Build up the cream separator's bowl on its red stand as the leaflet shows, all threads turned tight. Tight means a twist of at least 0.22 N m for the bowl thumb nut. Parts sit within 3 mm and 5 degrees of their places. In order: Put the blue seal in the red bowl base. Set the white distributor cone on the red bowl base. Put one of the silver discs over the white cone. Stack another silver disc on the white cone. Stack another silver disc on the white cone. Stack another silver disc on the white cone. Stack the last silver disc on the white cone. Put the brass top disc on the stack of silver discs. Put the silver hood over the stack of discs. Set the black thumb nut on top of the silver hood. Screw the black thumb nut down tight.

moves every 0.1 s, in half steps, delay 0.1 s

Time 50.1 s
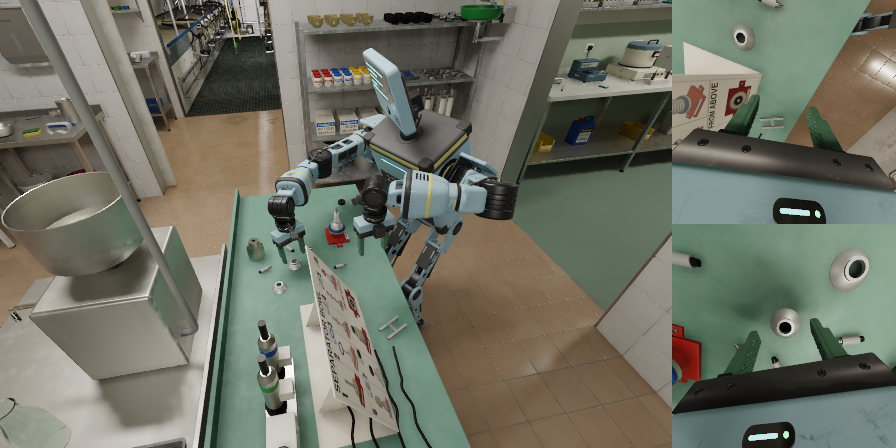C538 R456706463509599489424500435070e481653540 L524672434500600500593500535066e600620423

hold
R500500500
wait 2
R500520500
R501540501
R503546500
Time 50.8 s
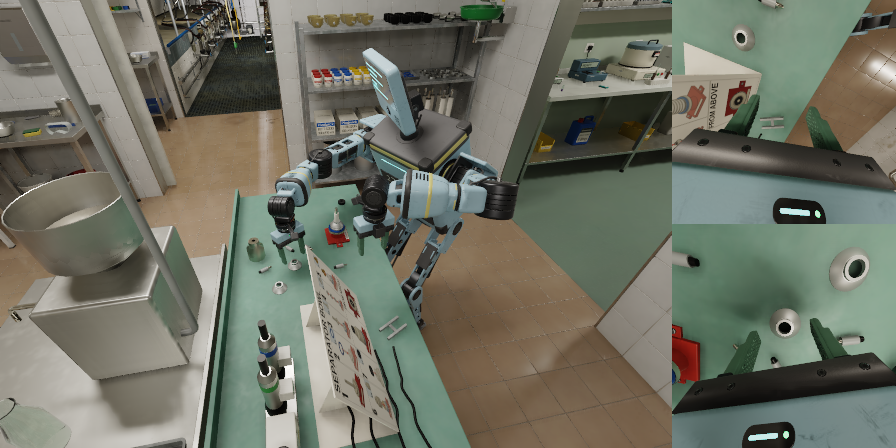C538 R456709463509599489424500435070e481655540 L524672434500600500593500535066e600620423

R500538500
R500532500
R500522500
R500512500
hold
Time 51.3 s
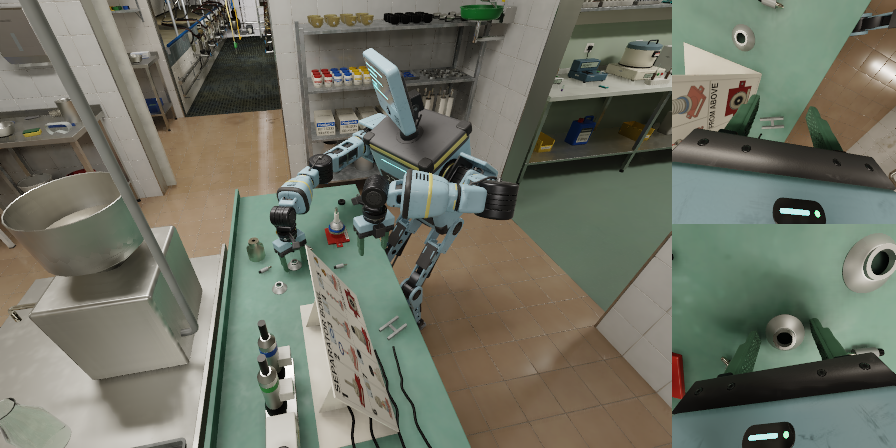C538 R456717463509599489424499435070e481659540 L524672434500600500593500535066e600620423

hold
R500510500501500499460
R500510500501500499460
R503510503501500499460
R504510504501500499490
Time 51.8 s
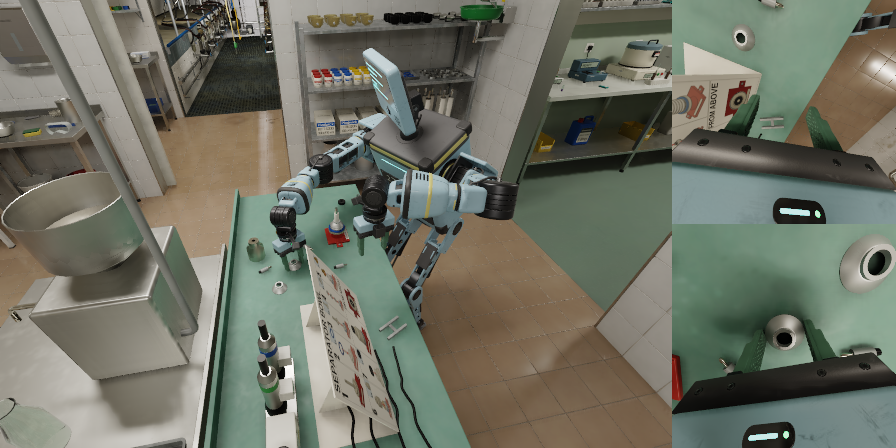C538 R456717463508599489424499435053e481659540 L524672434500600500593500535066e600620423

R503510503501500499490
R501510501501500499490
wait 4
R504482510
R504454521
R503438540e447456558
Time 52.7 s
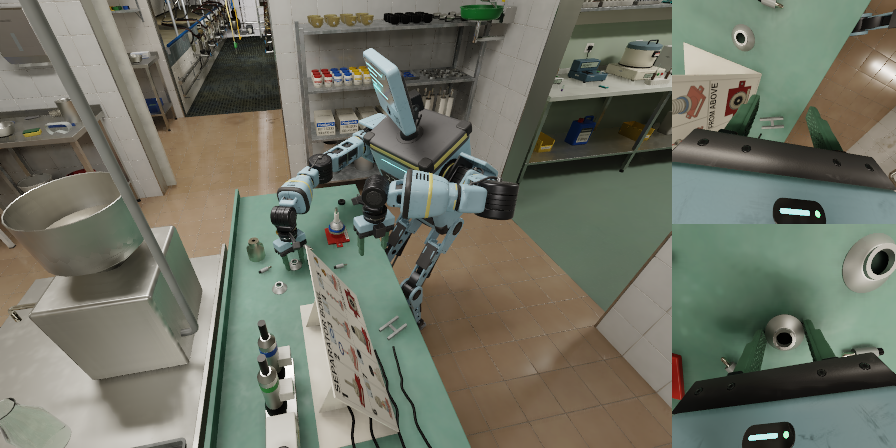C538 R456713465508599489424499435053e477656543 L524672433500600500593500535066e600620423

R507442558e440456576
R509444572e441460589
R509438581e448462593
R511434588e456462594
R512434589e465464593
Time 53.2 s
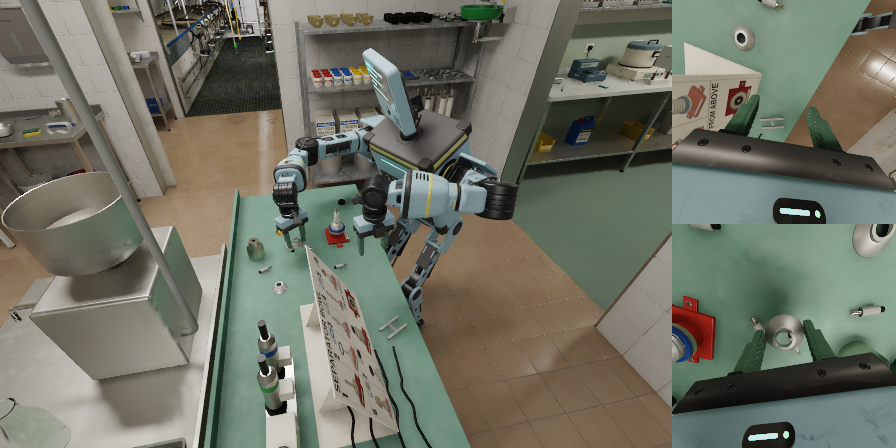C538 R458699482508599489424499435053e463645567 L524672434500600500593500535066e600620423

R512432589e474464590
R512432589e481462589
R512434589
R511432588
R509438581
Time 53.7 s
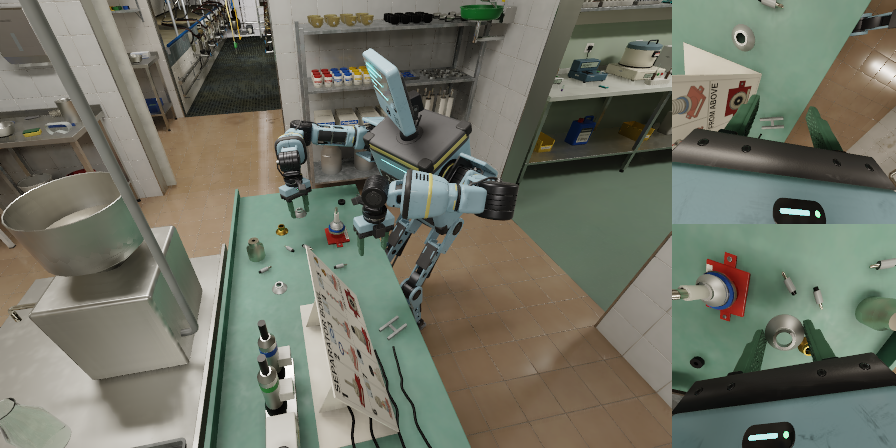C538 R462681505508599489424499435053e458636590 L524672434500600500593500535066e600620423

R508452565
R505468545
R503484520
hold
R500500500
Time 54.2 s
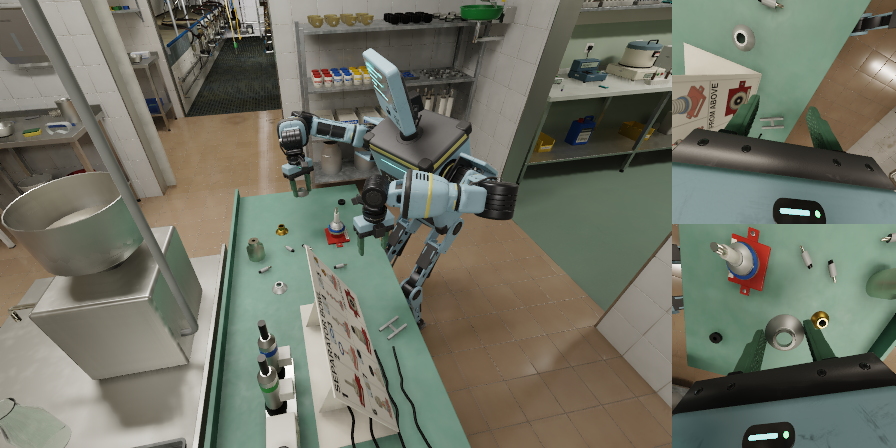C538 R463672518509599490424500435053e458634599 L524672434500600500593500535066e600620423

hold
B499500497
B498502485
B496504468
B493506451
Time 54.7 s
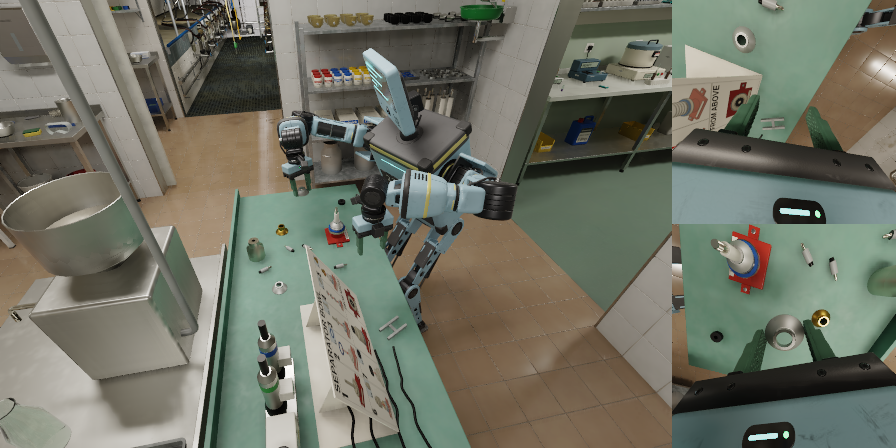C538 R463672522509599490422500437053e461634605 L521672435500600500594500533066e595620422

B491507440
B491507434
B492507434
B492507440
B493506451
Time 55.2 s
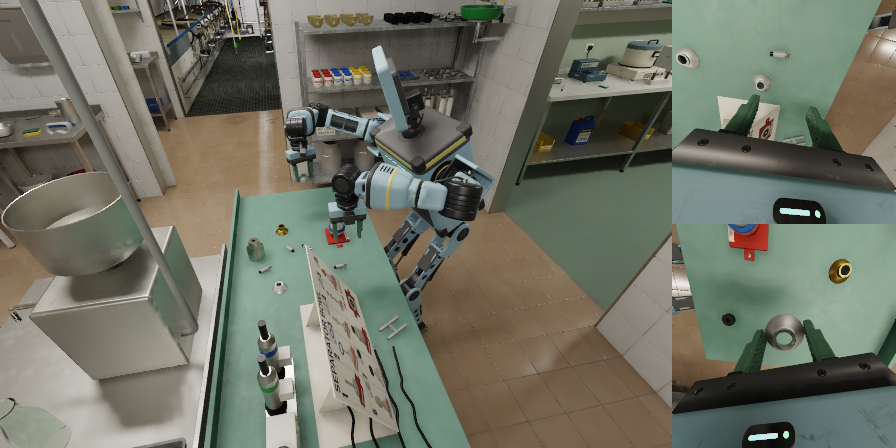C538 R464672553506599487409500458053e481634632 L499672455501600500600499508066e570620424

B495504466
B498502484
hold
hold
hold
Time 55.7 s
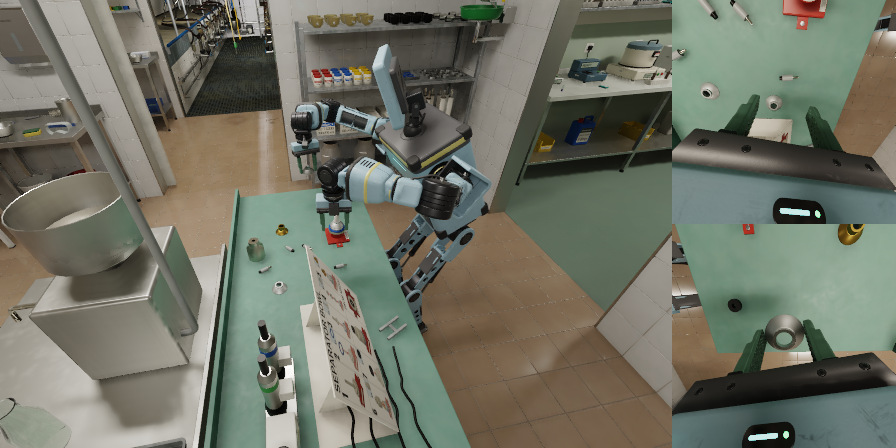C538 R466672561505599487407500464053e488634639 L495672461500600500600500502066e563620425

hold
R514500477500490500500 L500520486500496500504
R527504451500478500500 L497542469500494500500
R540506427500468500500 L496564453500490500500
R547506414500464500500 L498574446500488500500
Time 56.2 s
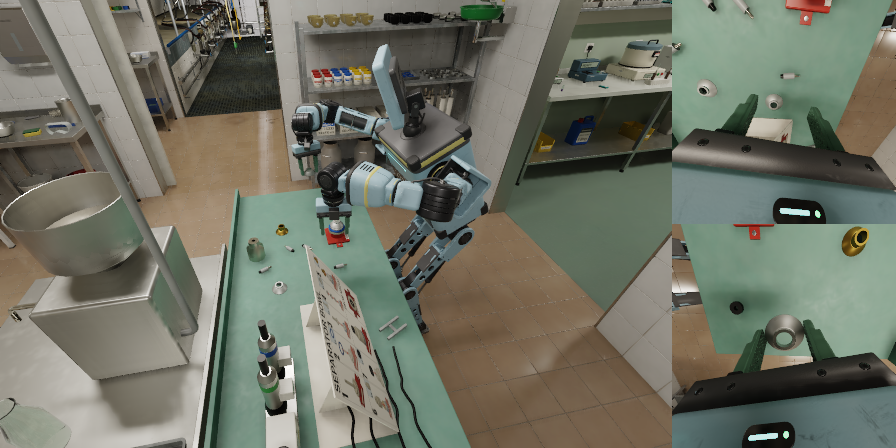C538 R471673552507599488413500451053e486634631 L494680455500600500600500507070e564624423

R552506410499460499500 L496578445500488500500
R550506411499460499500e491494416 L496576445500488500500e507534484
R549506413497460500500 L496576445500488500500e509530486
R550504411499462501500 L498572449499490501500e506528489
R550506411500462500500 L499560465499492501500
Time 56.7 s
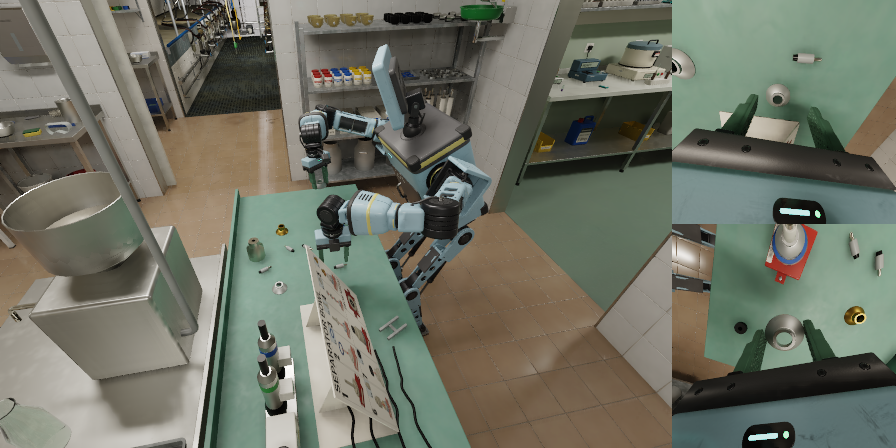C538 R483674530510599491434500425053e484633608 L493699442501600500599499517070e566633418

R550506411500460500500 L499544482
R549506413497460500500 L499520493
R546508418497464500500
R532520444499476501500 L500500500
R517528472500488500500
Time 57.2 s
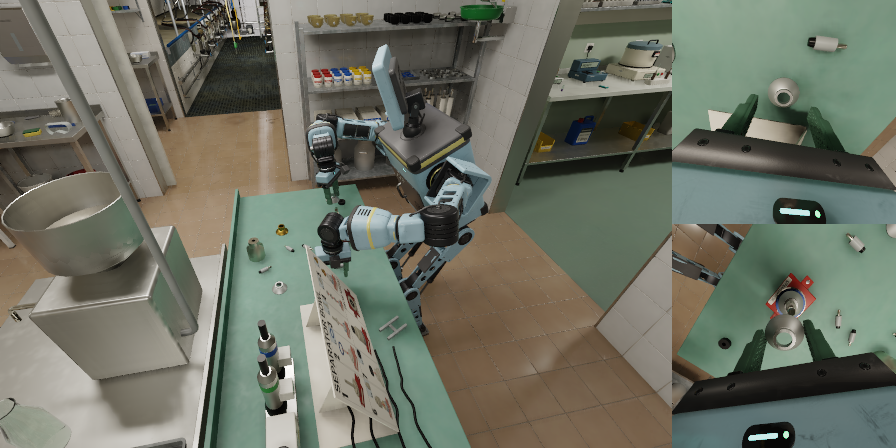C538 R496676507513599495463500407053e488635585 L493706438500600500598500519070e566636418

R506522492
hold
hold
hold
hold
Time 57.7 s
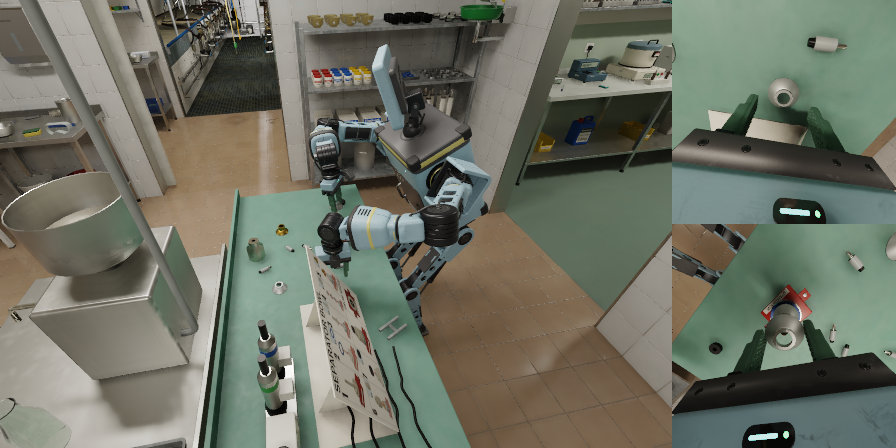C538 R497680505513599495466500406053e488637584 L493706438500600500598500519070e566636418

hold
R499514501e499502504
R497526503e497504506
R500528503500498500500e497508503
R501520501e497510503
R500508500
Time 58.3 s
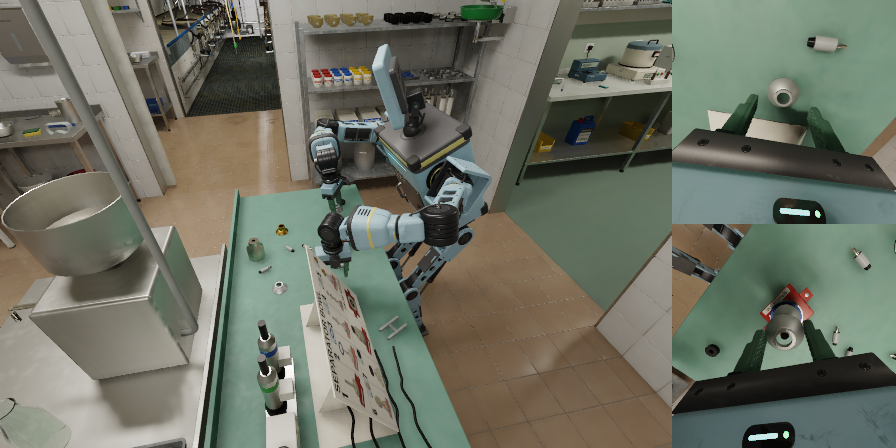C538 R497685505513599495467500406053e487638585 L493706438500600500598500519070e566636418

hold
hold
hold
hold
R499518499
R501536499
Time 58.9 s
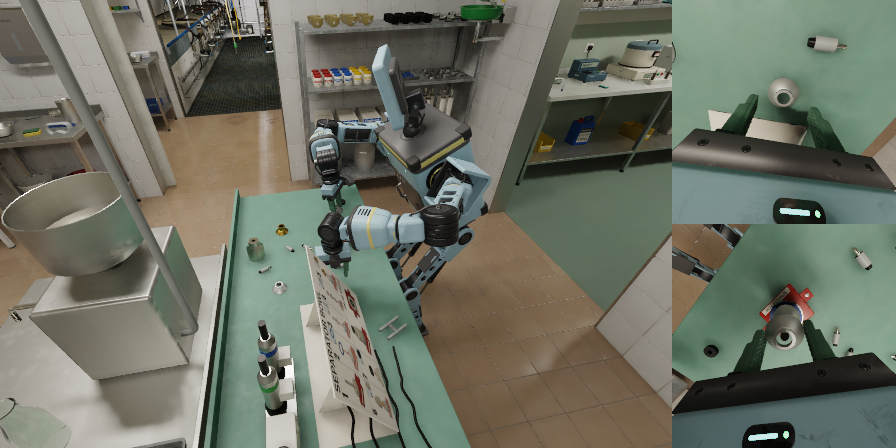C538 R496688505513599496466500406053e487640585 L493706438500600500598500519070e566636418

R501538499
R500530500
R500534500
R500542500
R500538500
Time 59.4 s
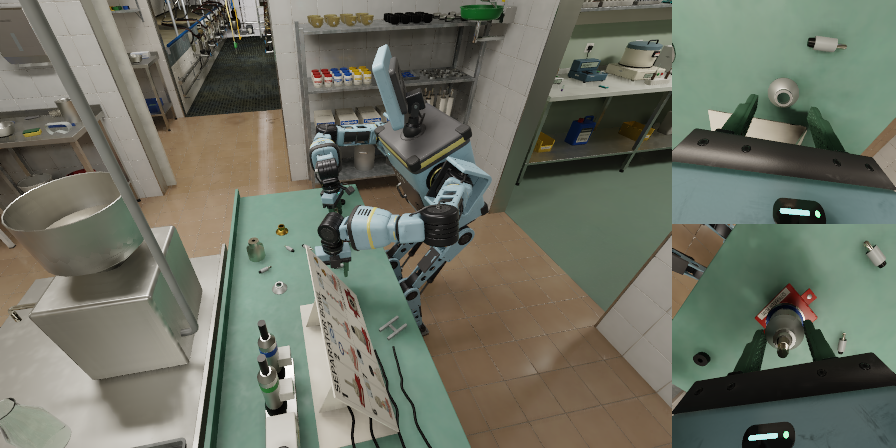C538 R496698505513599496467500406053e486645585 L493706438500600500598500519070e566636418

R500528500
R500516500
hold
hold
hold
L499522501
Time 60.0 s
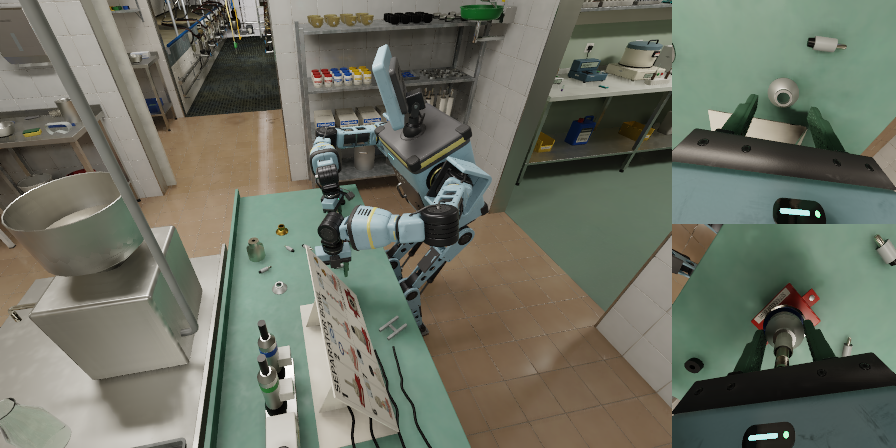C538 R496700505513599495466500406053e486647585 L493706438500600500598500519070e566636418

L499542501
L500548500
L500540500
L500532500
L500524500
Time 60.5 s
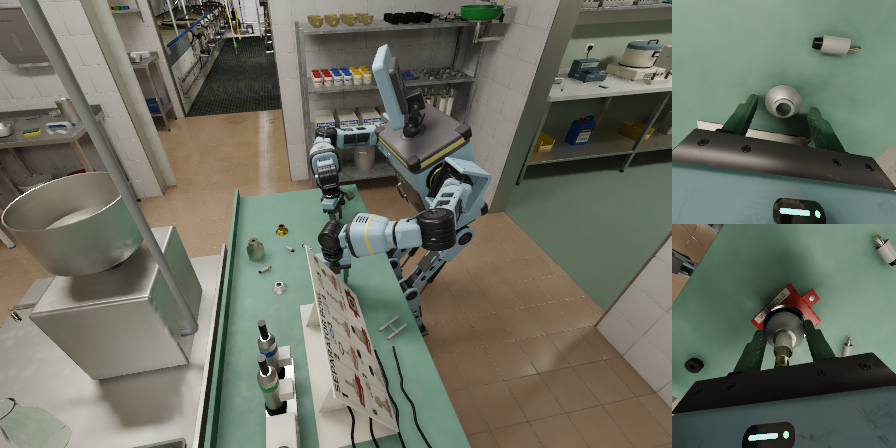C538 R496700505513599495466500406053e486647585 L493716438500600500598500519070e564640418

L499514499
hold
hold
R500502500500500500500 L500504500501500499460
L500504500501500499460
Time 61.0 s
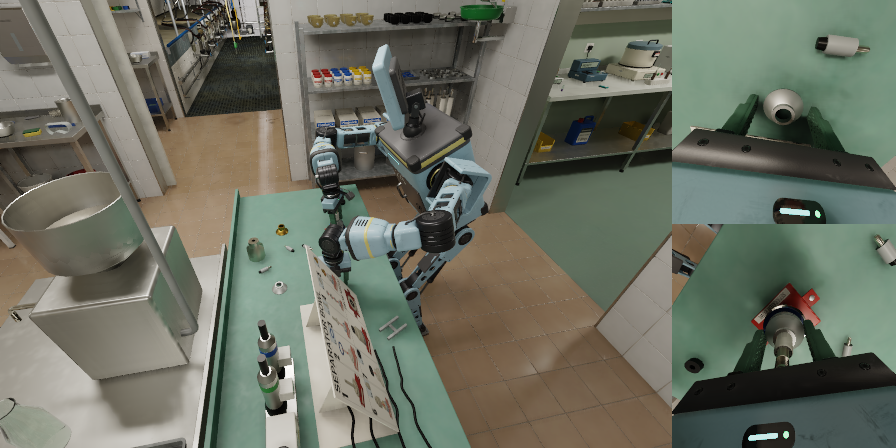C538 R496700505513599495466500406053e486647585 L493718438500600500598500519070e564641418

L500504500500500500460
L503504500499500499460
L501504499501500499490
L501504499501500499490
L501504499500500500490
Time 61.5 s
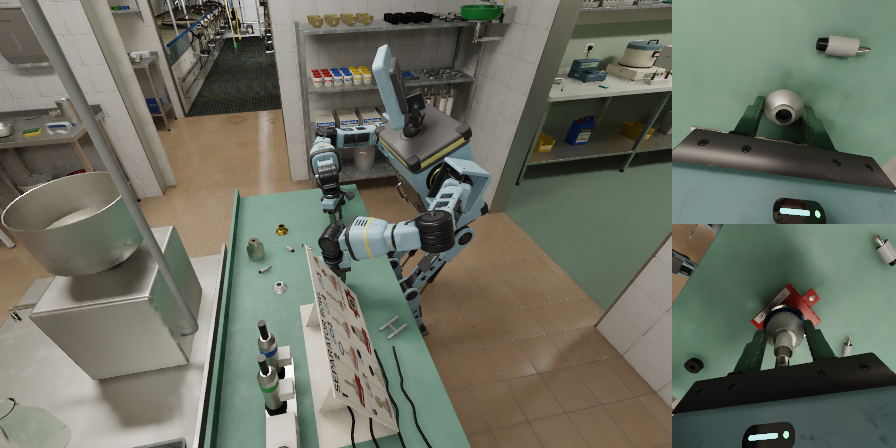C538 R496700505513599495466500406053e486647585 L493718438500600500598500519052e564641418

hold
hold
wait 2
R500502500500500500513
hold
hold
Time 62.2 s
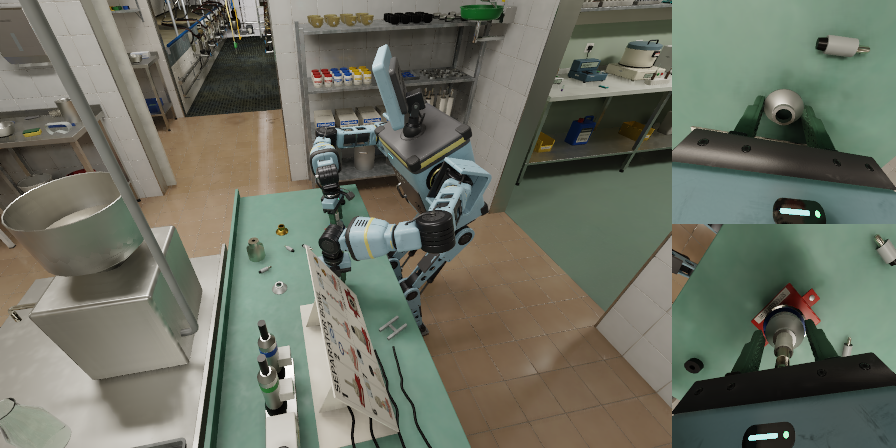C538 R496701505513599495466500406066e486648585 L493718438499600500598500519052e564641418

hold
R500484500
R500458500
R499430499e506458500
R499410499e509450497
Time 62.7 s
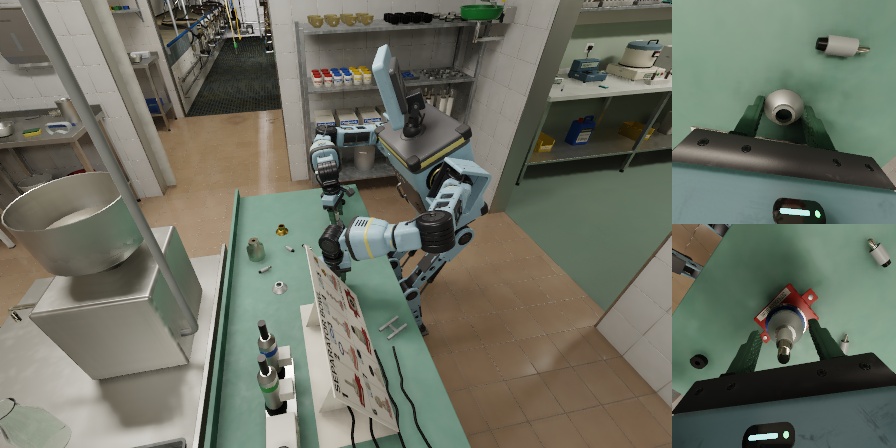C538 R497690505513599495466500406066e486643585 L493718438499600500598500519052e564641418

R489412500500506500482e508454500 L501490499e500488503
R470436504500518497500e504468504 L500462500
R445472507499528496500e498486513 L498438518500502500500
R422512509499536496500 L501436550499508499500
R408536512499538496500 L501440575500512500500
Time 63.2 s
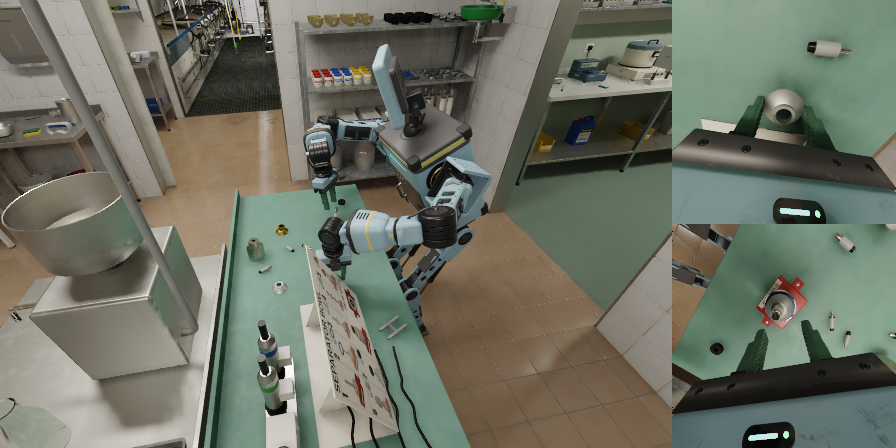C538 R483681507514599491446500416048e487637587 L493706445500600500599500515052e564635419

R404548513499540496500 L504448586501512499500
R405544512497540497500 L504450592500512500500
R407542511496540499500 L504450592500512500500
R405544512496540499500 L504450592500512500500e470464532
R402544512497540497500 L504450592500512500500e469462537
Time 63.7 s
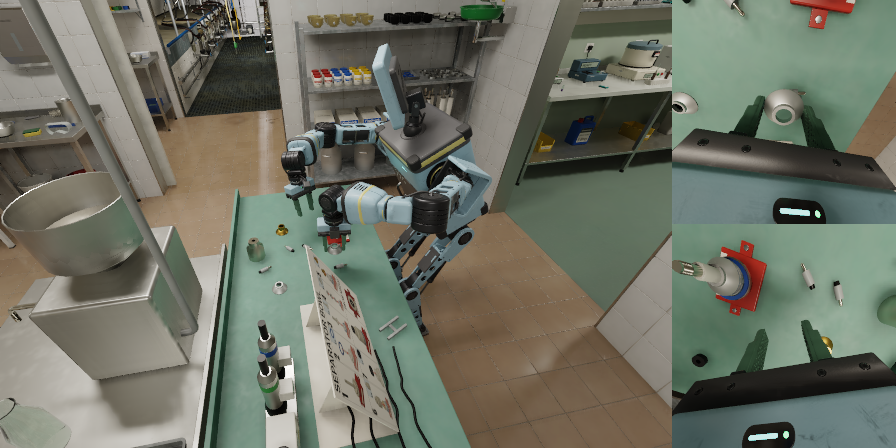C538 R457693510512598483419500441048e485645589 L494693469499600499600501504052e558627425

R405542512497540497500 L504452592501512499500e467468538
R407540511496538499500 L504452592501512499500e466468542
R424540508497532500500 L504452592500512500500e467464546
R449538505497522500500 L504450592500512500500
R475528503499510501500 L504458592500512500500
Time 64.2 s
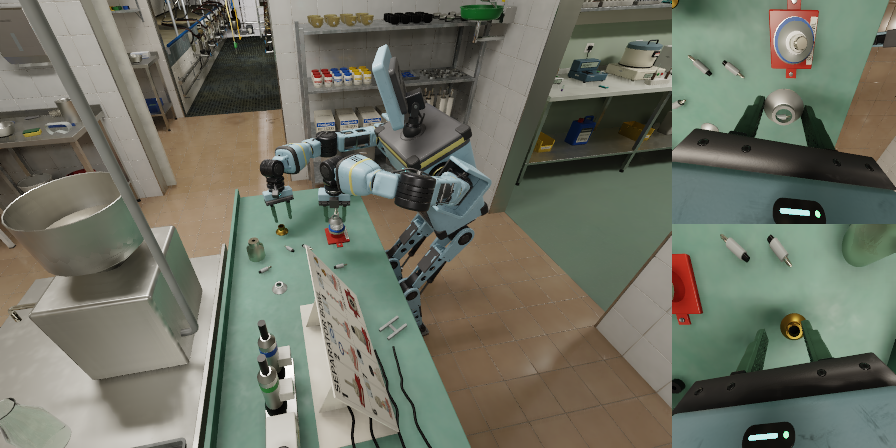C538 R439702512509597477406501465048e487652581 L495681492500600499600500494052e549618437

L502470588500512500500
L504492569501510501500
L501520535503506500500
R500500497 L501528510e491506506
L500516500
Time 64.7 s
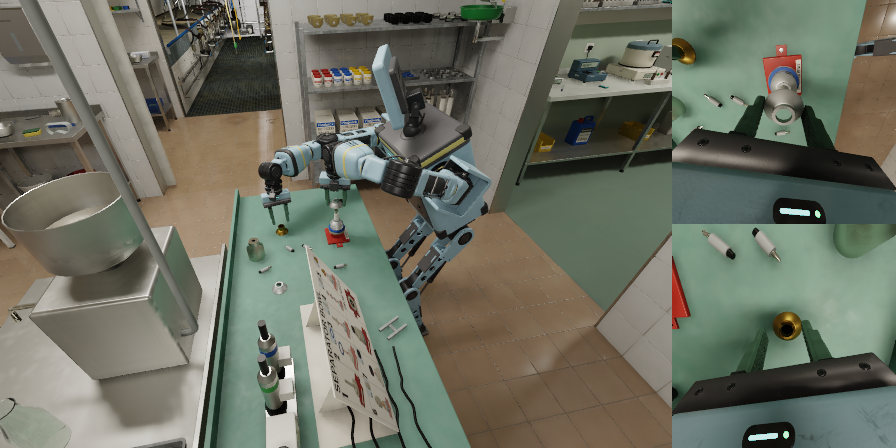C538 R437703512508597477406500466048e487653580 L496681506500600500599500487052e542616445

L500504500
hold
hold
hold
L499512499
L499524499
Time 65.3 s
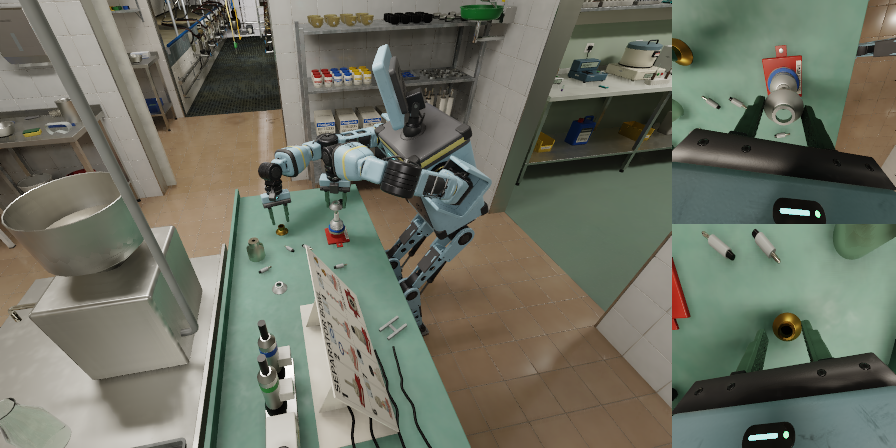C538 R437703512508597477406500466048e487653580 L496681506500600500599500487052e542616445

L500524500
L500516500
L500508500
R500500500500502500500
hold
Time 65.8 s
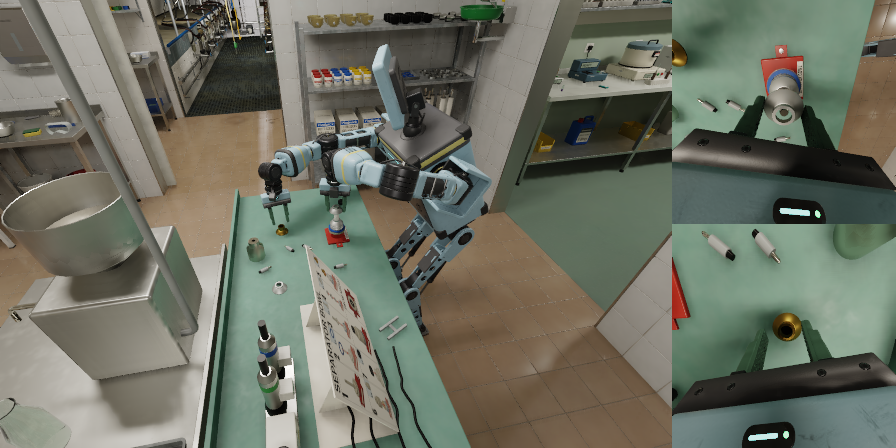C538 R437703512508597477406500466048e487653580 L496686506500600500599500487052e541618445

hold
hold
L500516500
L501532501
L501536501
L500528500
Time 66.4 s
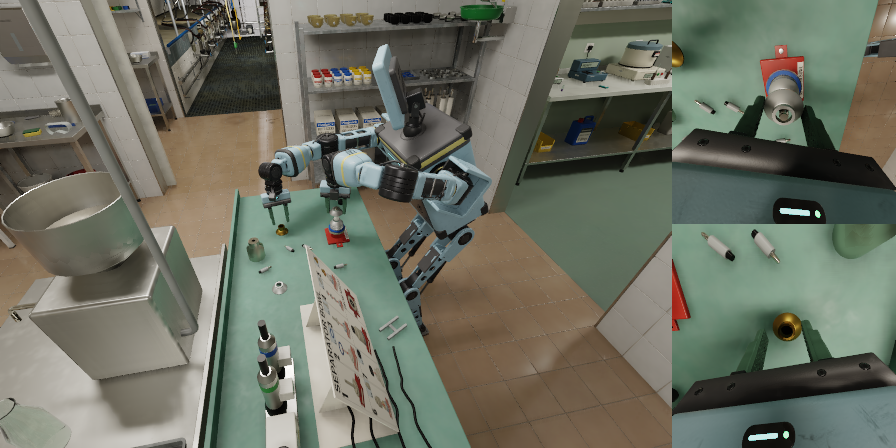C538 R437703512508597477406500467048e487653580 L496690506500600500599500487052e540621445

L500530500
L500534500
L500532500
L500524500
L501514501
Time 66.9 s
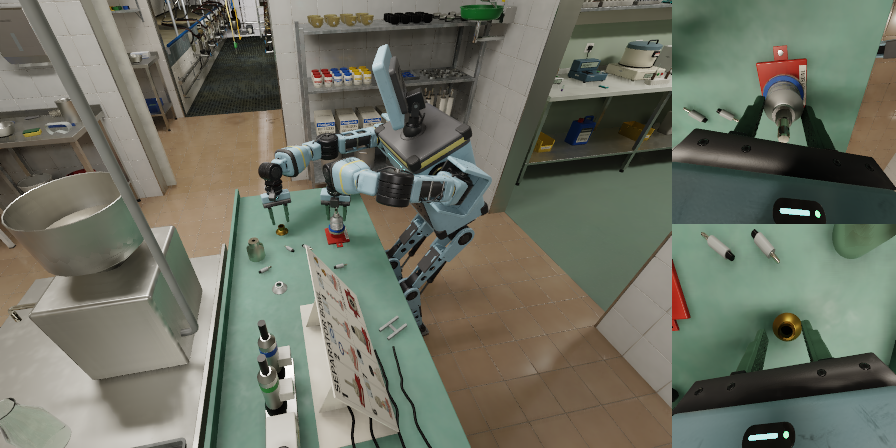C538 R437703512508597477406500467048e487653580 L495698506500600500599500487052e538625445

L501504501
hold
hold
L500500500500500500514
hold
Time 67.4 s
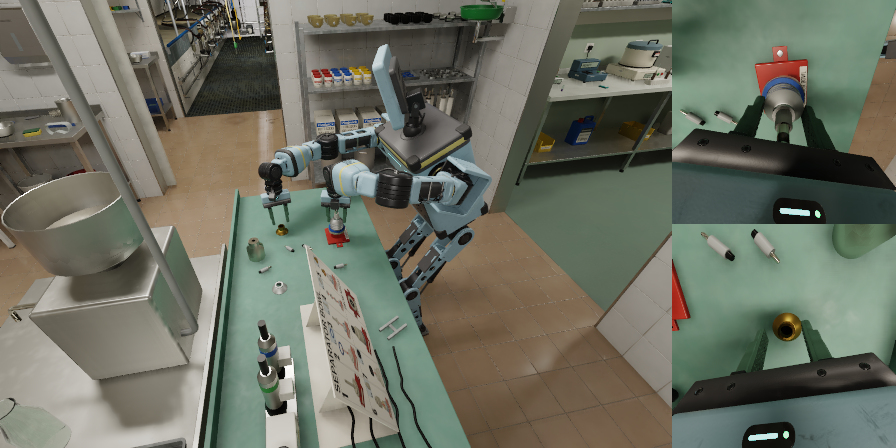C538 R437703512508597477406500467048e487653580 L496699506500600500599500487061e538625445

hold
hold
L500484500e504486504
L500456500
L494430494500496500504
L485414482500488500500
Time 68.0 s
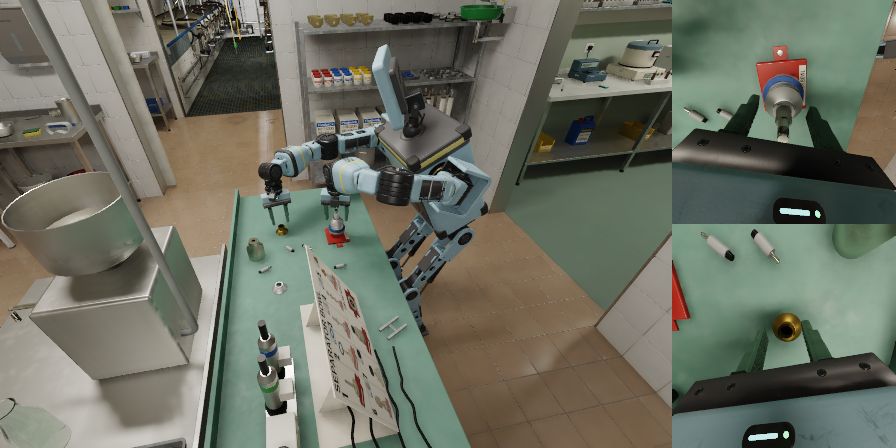C538 R437703512508597477406500467048e487653580 L495691506500600500599500488067e540621445

L469432460501470501500
L452478435504450501500e519494482
L441516418504438501500
L437530413504436501500
L437532416504436501500
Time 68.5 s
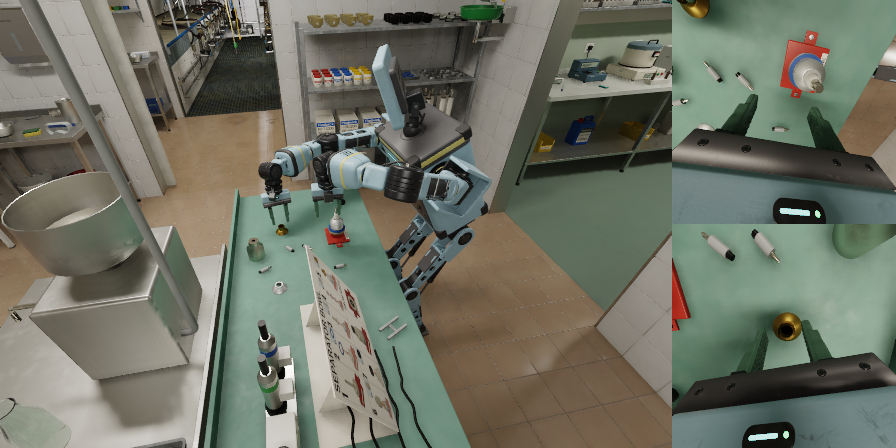C538 R437703512508597477406500467048e487653580 L484684491498600502596501527071e544620440

L437530416504436501500
L437530413504434501500
L437530413503434503500
L437530416501436504500e484520507
L436532415500436506500
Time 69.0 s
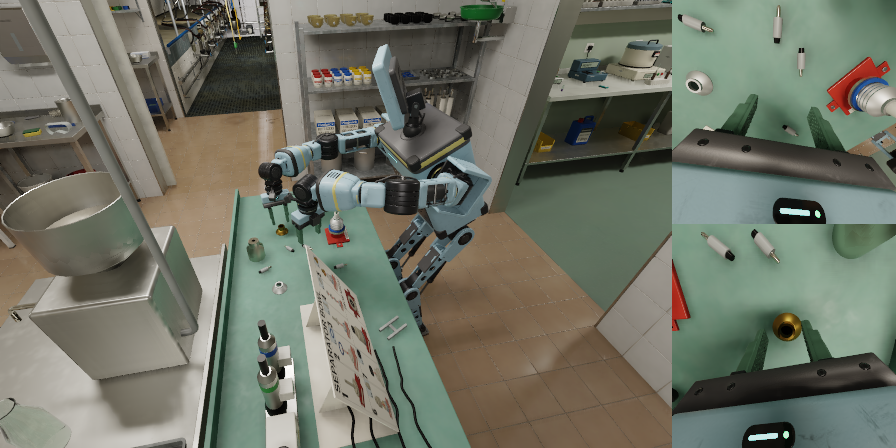C538 R437703512508597477406500467048e487653580 L468692468495600505564500577071e541628439

L436530415500436506500
L436530415500436506500
R500500500 L440528419500440506500
L445526427500446506500
L451524436500452506500
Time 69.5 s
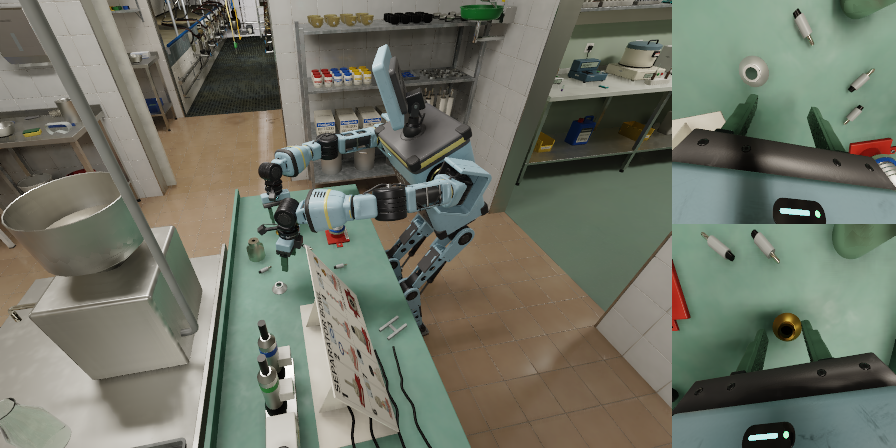C538 R437703512508597477406500467048e487653580 L450701443488599501506500600071e533639445

L462526453499464504500
L473528470499476501500
L486520486499488501500
hold
hold
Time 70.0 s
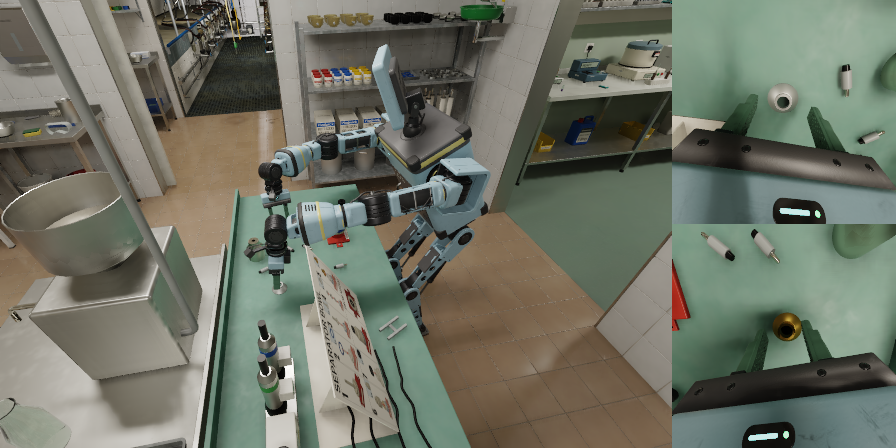C538 R437703512508597477406500467048e487653580 L444706436486599498486500599071e527648453

hold
L500500500500500500500
hold
hold
L499520501
L499542501
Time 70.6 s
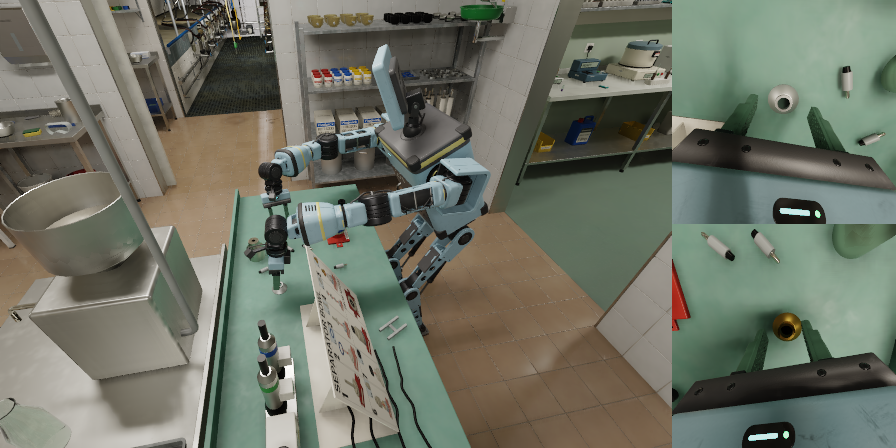C538 R438703512508597477406500467048e487653580 L444709436486599498486500599071e526648454

L500550503
L499540501
L500532500
L500526500
L500514500
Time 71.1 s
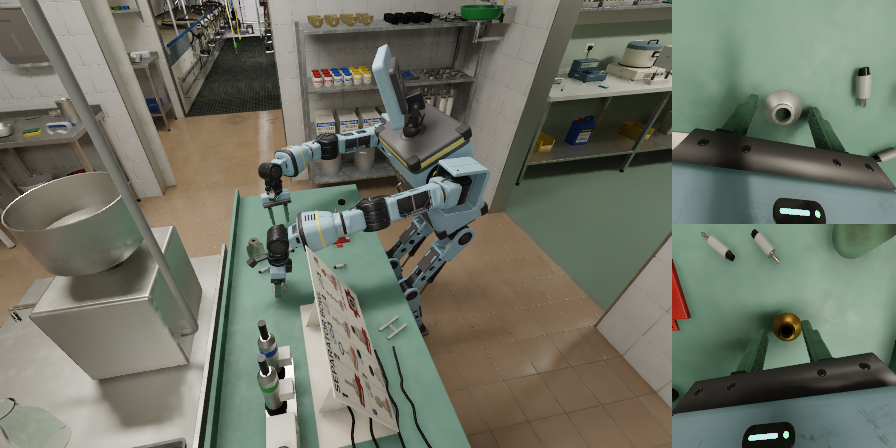C538 R438703512508597477406500467048e487653580 L444717436486599498486500599070e526654455

hold
hold
L500506500500500500460
L500506500500500500460
L500508500500500500460
L500508497500500500490
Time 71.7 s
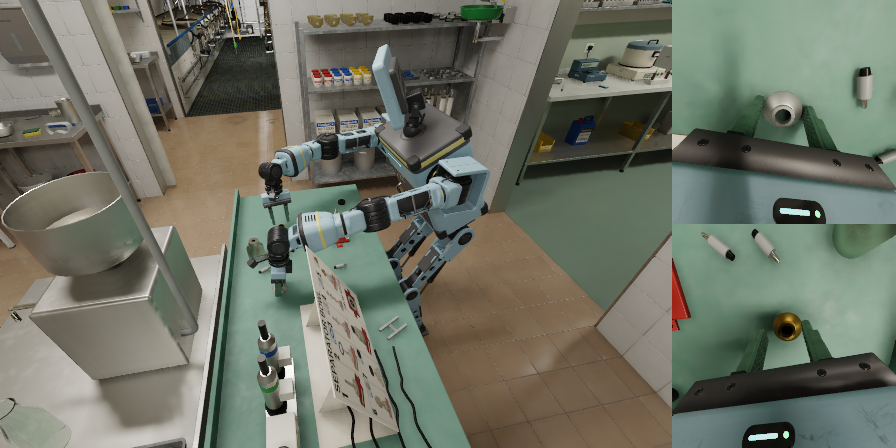C538 R438703513508597477406500467048e487653580 L443717436486599498486500599053e526654454

L500508497499500499490
L500508497499500499490
hold
hold
hold
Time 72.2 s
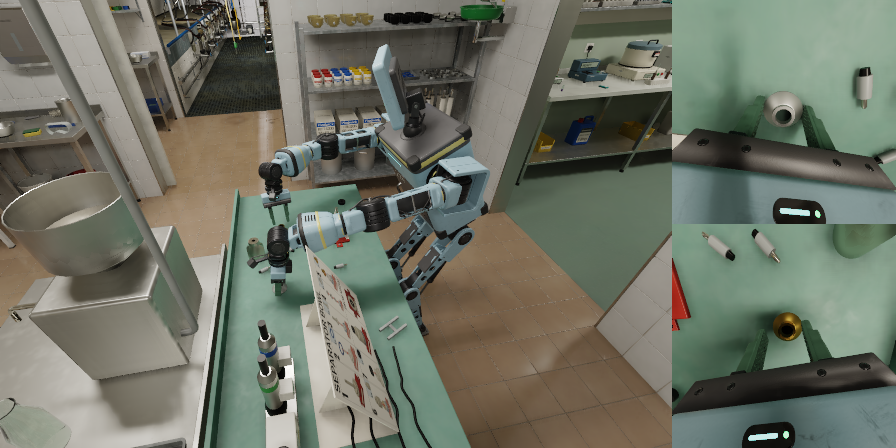C538 R438703512508597477406500467048e487653580 L443717436486599498486500599053e526654455

hold
L507480507500506500500
L514456517500514500500
L525446534500526500500
L536460551501536499500
L543464561501544499500e538444459
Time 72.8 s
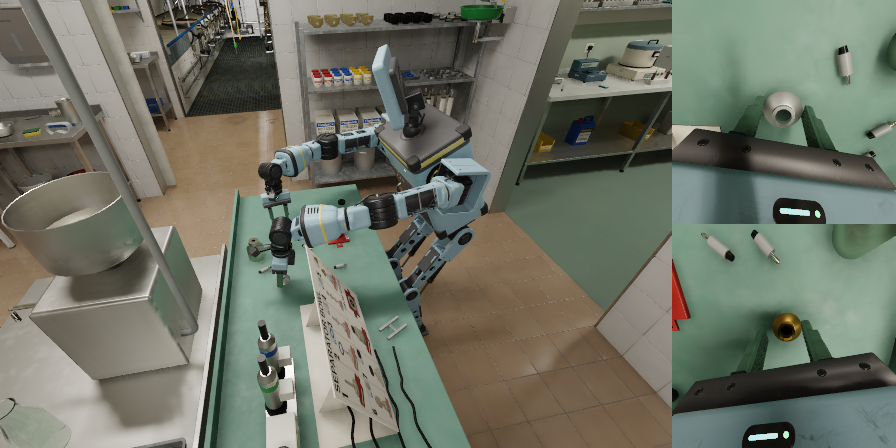C538 R438703512508597477406500467048e487653580 L448709443486599500504500600053e532643445

L550460571501550499500e541444462
L557456578500556500500e541446468
L560454581501558499500
L560454581501558499500
L559452582501560499500
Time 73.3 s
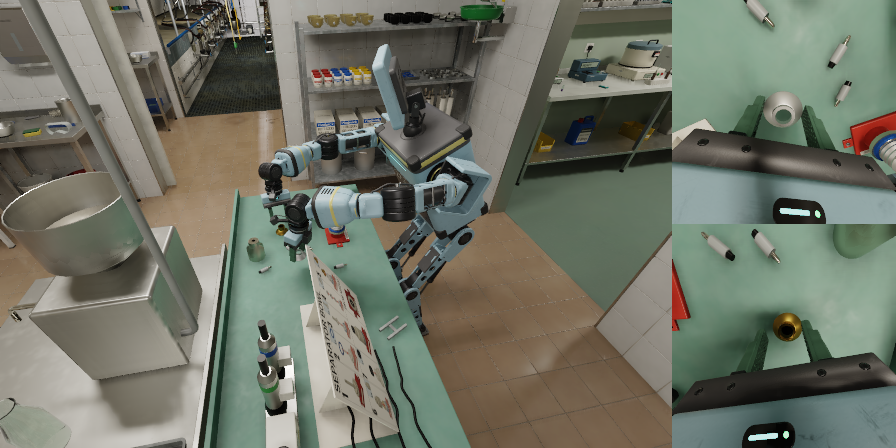C538 R437703512508597477406500467048e487653580 L463697463487599507552501586053e542630437

L559454582501560499500
L559454582501560499500
L559454582501558499500e511474503
L559454580501558499500e508470509
L559454580501558499500
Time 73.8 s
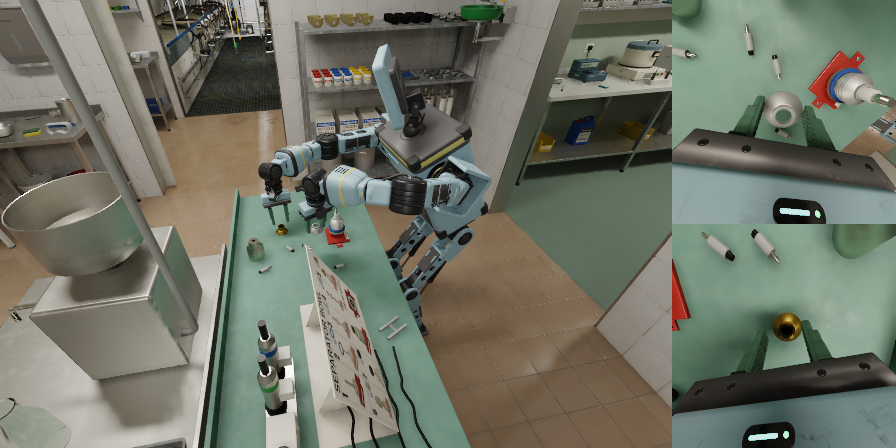C538 R437704512508597477406500467048e487653580 L479685485493599512589501546053e547622436

L559452580500560500500
L559458580501558499500
L556466577501558499500
L548486565501550499500
L529514538500534500500
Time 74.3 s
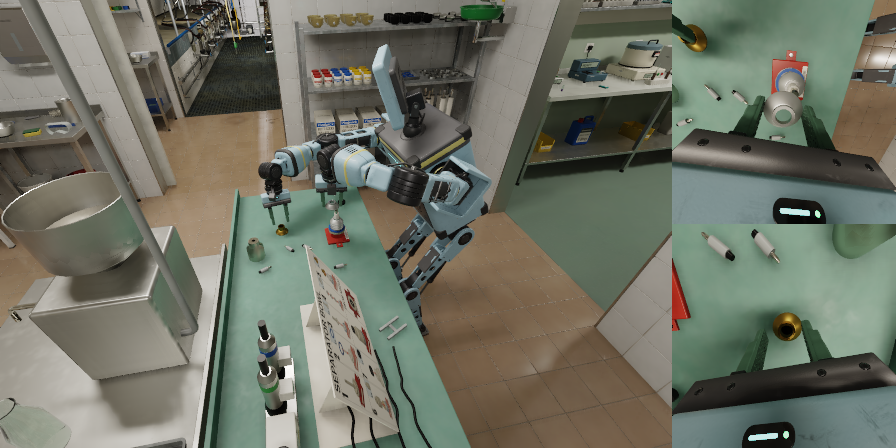C538 R437703512508597477406500467048e487653580 L494676505500599514600500495053e545618440

L513532516500518500500e490510504
L503524503e496506501
hold
hold
hold
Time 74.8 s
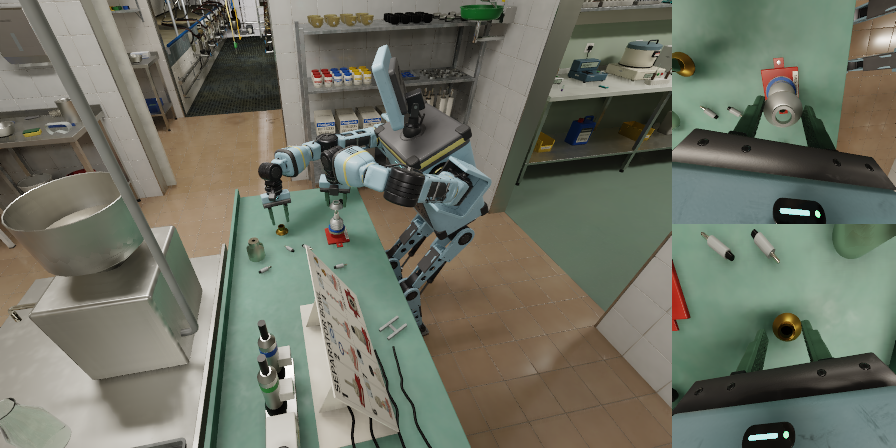C538 R437703512508597477406500467048e487653580 L496680507501599514599500487053e544620441

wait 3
L499522499
L499542499
L499550499
L499546499
L500540500
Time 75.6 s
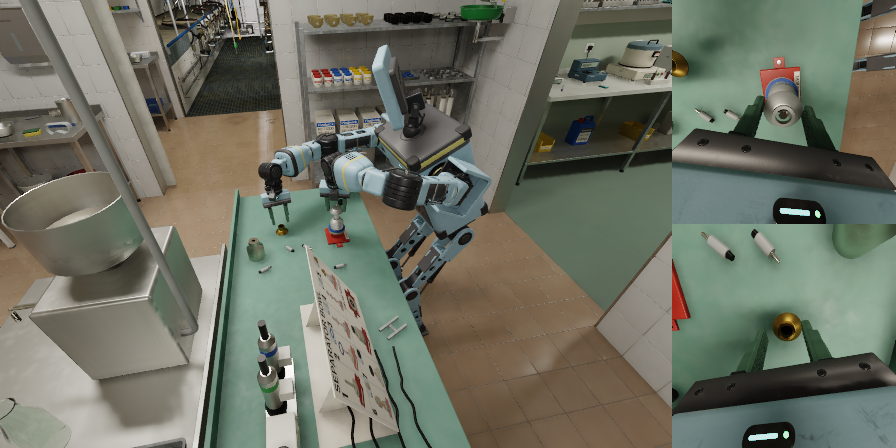C538 R437703512508597477406500467048e487653580 L496688507501599514599500487053e542624440

L501532501e494510500
L501528501e496506501
L500524500e496506501
L500516500
hold
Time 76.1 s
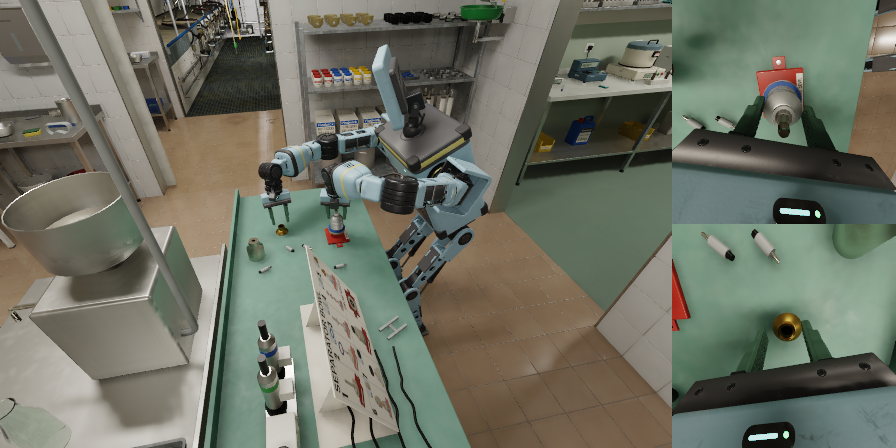C538 R437703512508597477406500467048e487653580 L496696507501599514599500487053e541626440

hold
hold
R497516503
R497530506
R497536506
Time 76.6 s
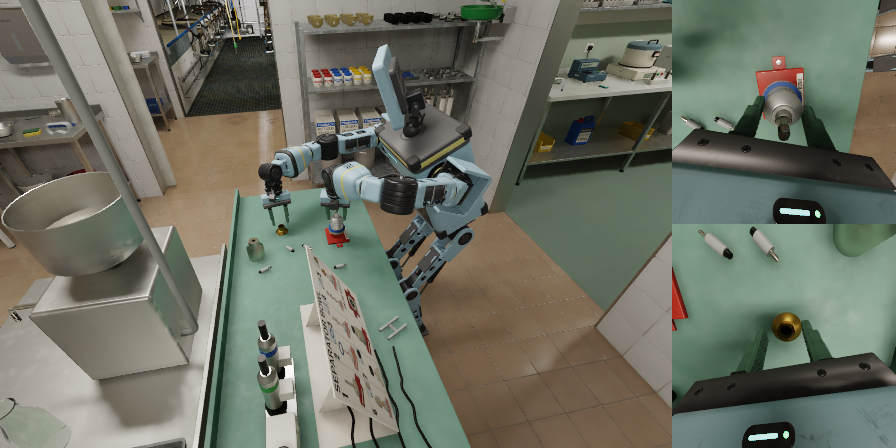C538 R437707513508597477406500467048e487655580 L496697507501599514599500487053e541626440

R497530503
R500524500
R501516499
R500508500
R500504500
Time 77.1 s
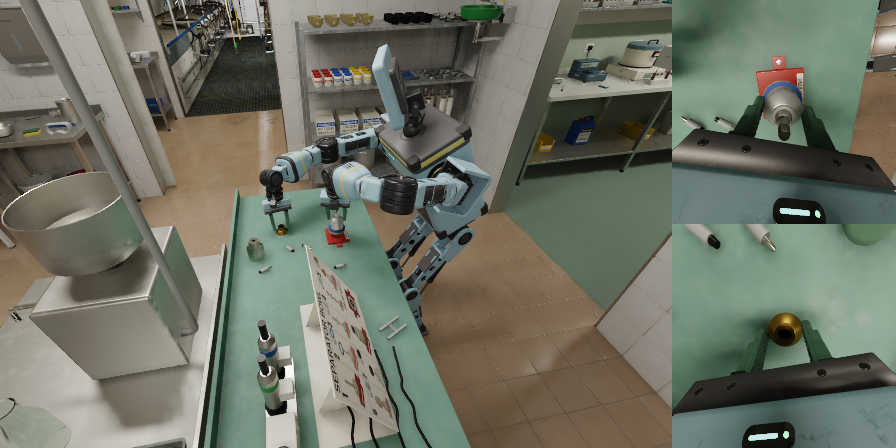C538 R437712513508597477406500467048e487658580 L496697507501599514599500487053e541626440

hold
R500500500500500500460
R500500500500500500460
R500500500500500500460
R500500500500500500470
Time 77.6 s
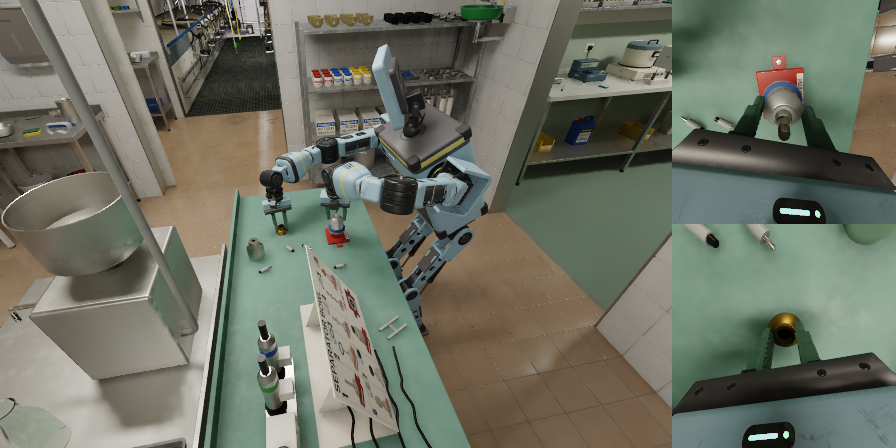C538 R437712513508597477406500467029e487658580 L496697507501599514599500487053e541626440

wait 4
L500500500500502500513
hold
hold
hold
L500486500
